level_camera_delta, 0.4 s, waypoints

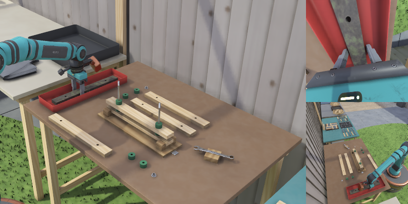R -357 1031 1817, 0 100 0, -71 0 71, 56. Camera 1052, 2 51 86, 100 -3 0

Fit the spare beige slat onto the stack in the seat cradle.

R500470499500499500500
